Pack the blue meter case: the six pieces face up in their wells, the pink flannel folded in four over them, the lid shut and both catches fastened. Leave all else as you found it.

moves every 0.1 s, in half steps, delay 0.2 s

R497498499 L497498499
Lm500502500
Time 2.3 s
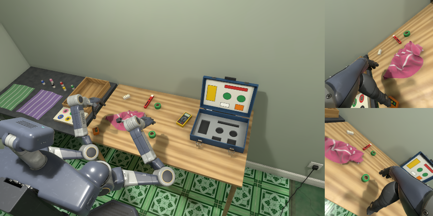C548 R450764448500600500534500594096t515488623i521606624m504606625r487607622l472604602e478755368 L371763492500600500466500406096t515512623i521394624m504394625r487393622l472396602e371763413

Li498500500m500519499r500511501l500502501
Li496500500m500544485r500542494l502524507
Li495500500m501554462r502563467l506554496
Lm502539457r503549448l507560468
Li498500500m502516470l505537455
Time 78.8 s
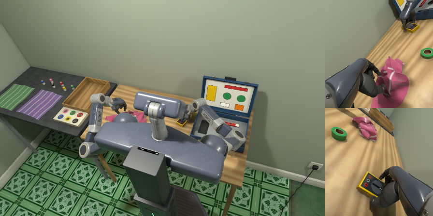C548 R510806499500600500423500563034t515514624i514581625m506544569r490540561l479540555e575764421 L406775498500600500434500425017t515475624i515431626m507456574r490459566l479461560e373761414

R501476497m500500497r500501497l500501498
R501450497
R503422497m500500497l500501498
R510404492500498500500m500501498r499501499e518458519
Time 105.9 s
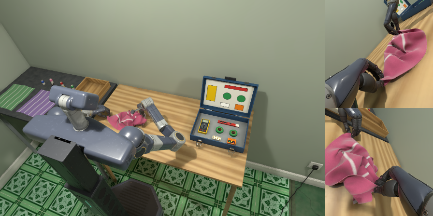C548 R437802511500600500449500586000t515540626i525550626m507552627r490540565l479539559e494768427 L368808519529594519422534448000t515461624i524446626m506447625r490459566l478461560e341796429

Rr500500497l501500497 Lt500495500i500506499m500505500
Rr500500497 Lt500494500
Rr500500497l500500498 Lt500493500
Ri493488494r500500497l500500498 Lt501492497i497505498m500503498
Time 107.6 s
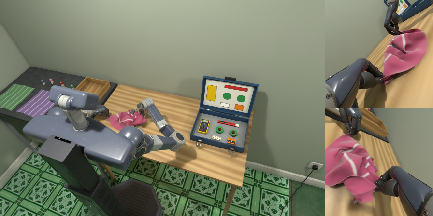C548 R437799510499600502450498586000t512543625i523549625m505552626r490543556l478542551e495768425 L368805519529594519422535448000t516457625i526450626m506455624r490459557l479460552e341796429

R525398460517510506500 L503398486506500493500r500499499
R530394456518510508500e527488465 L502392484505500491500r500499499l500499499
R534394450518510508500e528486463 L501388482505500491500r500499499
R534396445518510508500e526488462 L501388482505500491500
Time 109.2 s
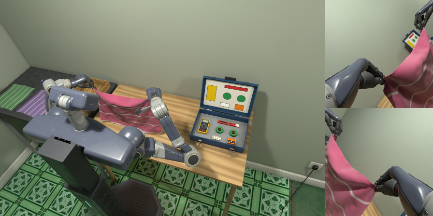C548 R465718470487583555480444580000t513542626i523549625m505551625r490543556l478542551e514754394 L371718506547583532431556454000t516457625i525450626m506455624r490457556l478458551e295759469

hold
hold
hold
R503518507 L503518507
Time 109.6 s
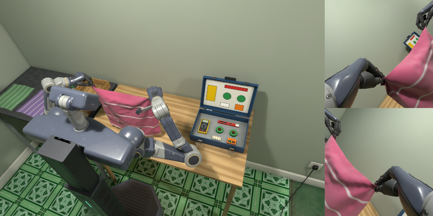C548 R466716469487582555481443580000t513542626i523549625m505551625r490543556l478542551e514754394 L371716506548582532432557455000t516457625i525450626m506455624r490457556l478458551e295759470

R508538520 L510538520
R515552537500504500500 L519552536500498500500
R520558550500508500500 L524560549499494503500
R523556562498514501500 L526556561499490503500e528532495
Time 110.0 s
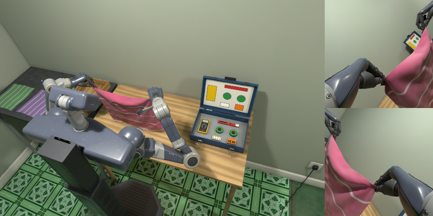C548 R467722472487582555481443580000t513542626i523549625m505551625r490543556l478542551e509762395 L373722509548582532432557454000t516457625i525450626m506455624r490457556l478458551e300765468

R526550569497522499500 L528548569499486503500e523518504
R527544573497524499500 L529544572497484503500
R527544573496524500500e490506530 L529544572497484503500
R527546573495520498500e493504531 L531546572498486505500
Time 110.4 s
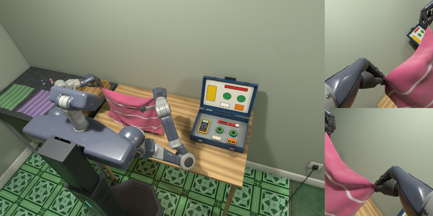C548 R473734487494583555491445583000t513542626i523549625m505551625r490543556l478542551e504769399 L379734523544583534435555448000t516457625i526450626m506455624r490457556l478458551e306770469

R527544573495516498500e492504533 L531546572498490505500
R529544572494510500500e493502531 L529544572498494505500
R529546572494504500500e494498528 L527546573496496506500
R529548572494500500500e497494529 L527548573496498506500
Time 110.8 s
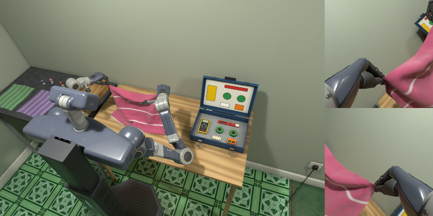C548 R479745503501586551502449586000t513542626i523549625m505551625r490543556l478542551e502769406 L386745540538586534437551441000t516457625i526450626m506455624r490457556l478458551e311771474

R531546572494500500500 L529546572496500506500
R529544568494500500500 L528544569496498506500
R525542563494502500500 L525542563495498504500
R519532548496502500500 L517530549
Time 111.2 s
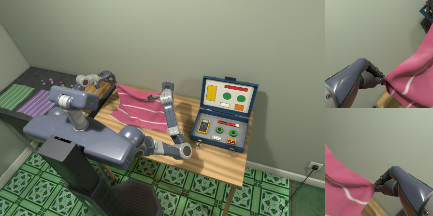C548 R485756519500589545502455589000t513542626i523549625m505551625r490543556l478542551e502767413 L392756556533589531435545439000t516456625i526450626m506455624r490457556l478458551e316769481

R513518532 L511518532499500503500
R508506514 L504506516
R503500503500500500500
L499498498502498499500
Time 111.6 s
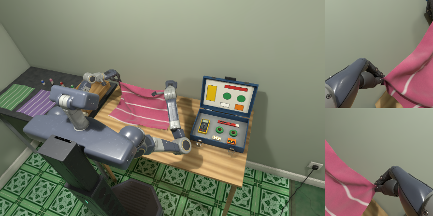C548 R489763529501591542502458591000t513542626i523549625m505551625r490543556l478542551e501766417 L395762566531591528434542438000t516456625i526450626m506455624r490457556l478458551e320767484

hold
hold
hold
hold
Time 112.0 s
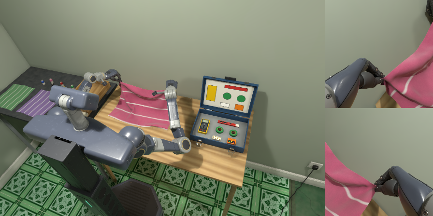C548 R489762529501591542502458591000t513542626i523549625m505551625r490543556l478542551e501766417 L396763566530591529434542437000t516456625i526450626m506455624r490457556l478458551e320767484

hold
hold
hold
hold
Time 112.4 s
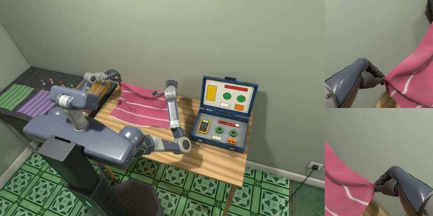C548 R489763529501591542502458591000t513542626i523549625m505551625r490543556l478542551e501766417 L396762566531591529434542437000t516456625i526450626m506455624r490457556l478458551e320767484

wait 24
R507498512 L505498513
R516498528 L510498530
R517498532 L512498534
R515498526e505482517 L509498529e508480520
R507498512 L506498515
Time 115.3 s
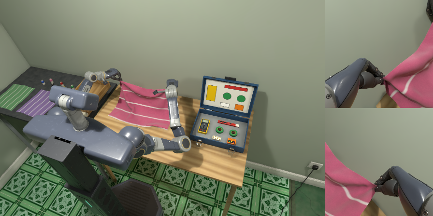C548 R491763534501591542502458591000t513542626i523549625m505551625r490543556l478542551e502764421 L397762570531591529434542437000t516456625i526450626m506455624r490457556l478458551e322764487

R501496502
hold
hold
hold
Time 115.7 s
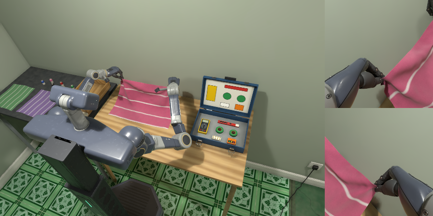C548 R493762537501591542502458591000t513542626i523549625m505551625r490543556l478542551e502762422 L398762574531591529434542438000t516456625i526450626m506455624r490457556l478458551e322763489

R499522492 L497522493498502501500
R496548484496498500500 L496546484497504503500
R488568470493496499500 L491566471496506506500
R481576458494496500500 L485576458496508506500
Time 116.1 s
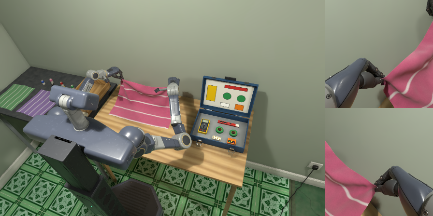C548 R493766535501591542502458591000t513542626i523549625m505551625r490543556l478542551e501765420 L398766573530591528434541438000t516456625i526450626m506455624r490457556l478458551e322765487

R477574442494498500500e479544448 L480574444495506504500
R472564431491498499500e477544442 L474564431495502504500
R470552419492498501500e467546440 L470552419496500506500
R466544415492500501500e459548435 L468544414494500507500
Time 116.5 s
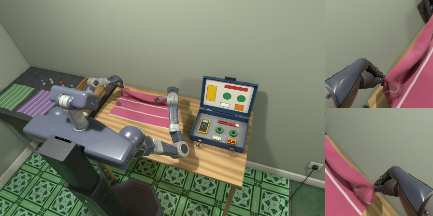C548 R489782525500593537500463593000t513542626i523549625m505551625r490543556l478542551e496775409 L394782563528593524429537439000t516456625i526450626m506455624r490457556l478458551e320776475

R465538413493500499500e450546434 L467538412494502507500
R466536415494500500500e440544436 L466536415495502504500
R472538425494500500500 L470538426495500504500
R477540436494500500500 L475540439495500504500e520530427
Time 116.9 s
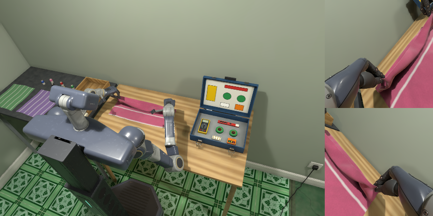C548 R481792507500595533499467595000t513542626i523549625m505551625r490543556l478542551e484786393 L387792544524595521428532439000t516456625i526450626m506455624r490457556l478458551e320786456

R481544452 L481542452e526524436
R485544463 L485542463
R488542470 L488540470
R490534476e432514491 L491534478
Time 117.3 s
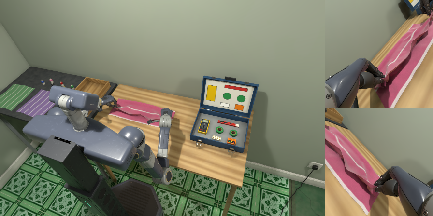C548 R476801494500595530500470595000t513543626i523549625m505551625r490543556l478542551e465793384 L382801531523595519427530438000t516456625i526450626m506455624r490457556l478458551e327793440

R494518485e466506496 L495520487
Re491500499 L498506494
hold
hold
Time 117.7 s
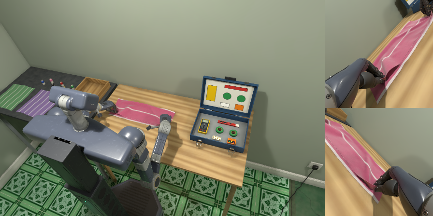C548 R475807490500595530499470595000t513543625i523549625m505551625r490543556l478542551e455795383 L381807528523596519427530438000t516456625i526450626m506455624r490457556l478458551e333795435

R499500498
hold
Rt505533486i496486494m500487493r500500501 Lt503470486i494515493m499510494r500500501l500500501
R500500494t503516493i499496498m501496496r500499502l501498502e510498494 L499498496t501486494i497505497m500499498r500501502l501502502
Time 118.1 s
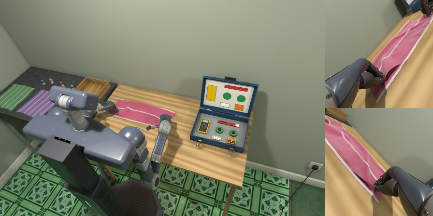C548 R475807490500596529499471596000t513543625i523549625m505551625r490543556l478542551e456795383 L381807528522596519427529438000t516456625i526450626m506455624r490457556l478458551e333795435

R497498493t501493499i500509500m501508499r500499505l500499504e516496487 L497498493t500507499i500493499m501486502r500502505l501503506
R497498493t501487499i501514500m501513500r500498505l501498508e516496487 L498498490t501516500i502489499m501484502r500502508l501502507
R497500493t502486499i500514499m500512501e516494487 L499500492t500518500i499488500m500489501r500501507
R496500491t501491500m500507501r500500502l500499504e518494486 L497500493t500512500i500492500m500492500
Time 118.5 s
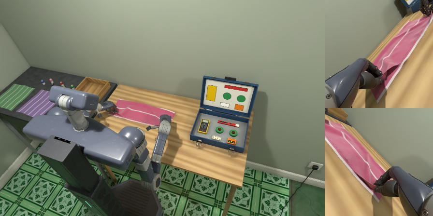C548 R474807490500596529499471596000t514540625i524554626m506556624r490542559l478540554e458794381 L380807527522596519427529438000t516457624i524444626m506448624r490459560l479461555e334795434

Rt500497500i500503500m500501500r500500502e517494489 Lt500504500i500498500r500500502l500500502
Rl500500501 L499498496t500499500l500500501
Ri500499500r500500502 Lt500499500
Rr500500502
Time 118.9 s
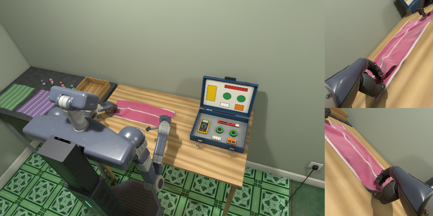C548 R474807489500596529499471596021t515529624i524565625m506565625r490541563l478539559e461793378 L380807526522596519427529438021t515472624i524435625m506437625r490460566l479461559e335795433

hold
R499492496496500500500t500493500i500507500m500508500r500499501 L499494496497500503500t500508500i500493500m500492500
R497480493485500500500t500484500i500516500m500516500r500499501e518502529 L499482492491500510500t500516500i500484500m500483500
R494472490477498501500t500481500i500519500m500519500e564488535 L498474490489500515500t500519500i500481500m500481500
R494468500476494499500e609468540 L505468491487504516500m500487500
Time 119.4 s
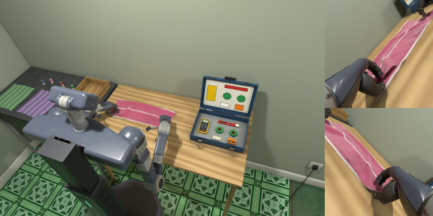C548 R474806488500596526499474596029t515525625i524569625m506569625r490541565l479539560e463794381 L380806525520596517427527437029t515475624i524431625m506431625r490460566l479461560e331795435

R493464531481482497500e631448564 L521462494489514515500
R489462558486470497500e616440591 L535458497493524514500
R486466583490460497500e591432610 L549458500494536511500
R483470602495452498500 L562460499497544508500
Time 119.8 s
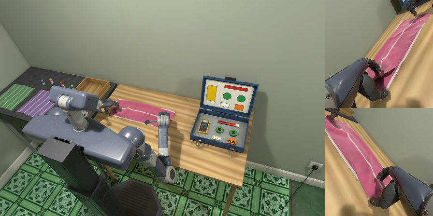C548 R473799491500599510490490599061t515509625i524585625m506585625r490540566l479539560e488784395 L382799523509599508420512441061t515491624i524415625m506415625r490460566l479461560e319787452

R479472610497448499500 L572468493498548505500
R477474608499446498500 L577478487499550503500
R460482600499444498500 L579490481499552503500
R439490591499442498500 L580500474499552503500e539462564
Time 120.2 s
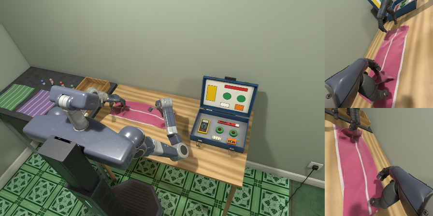C548 R469792514499600504455496589061t515509625i524585625m506585625r490540566l479539560e499766422 L397791523504600502404505471062t515492624i524415625m506415625r490460566l479461560e319776474

R419502573499442496500 L579506471501550502500e545466558
R404514556499444496500 L576512470501550502500
R403520543499448498500 L574516468499548503500
R412524533499454498500 L566518471499542503500
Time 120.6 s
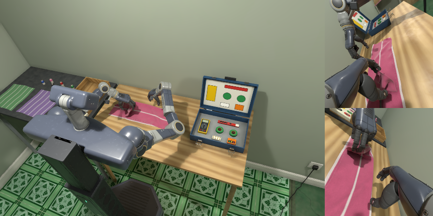C548 R454791533499600501421499562061t515509625i524585625m506585625r490540566l479539560e488753447 L414792518502600501401502510062t515492624i524415625m506415625r490460566l479461560e329769487

R441530519499470498500 L544524480501528502500
R473534507 L522530489
R494522500502498499500 L508520493500502500500
R499508496
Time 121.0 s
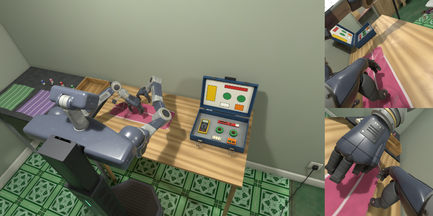C548 R438797539500600499407500537062t515509625i524585625m506585625r490540566l479539560e474748457 L426797513500600500407500536062t515492624i524415625m506415625r490460566l479461560e339767491

L499500498
hold
R503498497500502500500t500505500i500496500m500497500 L498498501502498499500t500495500i500503500m500503500
R517496484503512503500t500513500i500488500m500488500 L495494504501484497500t500487500i500512500m500512500
